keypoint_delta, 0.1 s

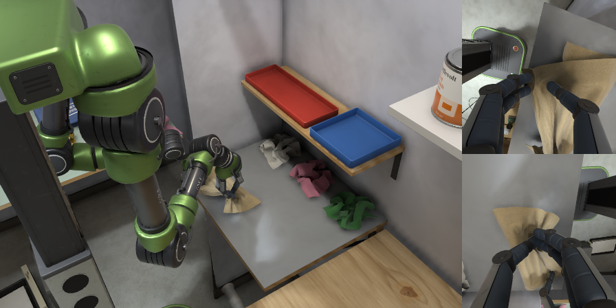R -70 1030 1029, -1 100 0, -83 -1 -55, 0, tips 0 -4 145, 12 0 146, -12 4 147. L -189 1078 1126, 2 100 0, 76 -1 65, 23, tips 0 21 146, 12 -20 146, -12 -20 146. Base. Camera 1997, -4 64 77, 100 7 0

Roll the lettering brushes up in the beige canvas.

R500500500t500521488i500486492m500481490 L500502500504499503497499497t500500500i500500500m500500500 B500500500
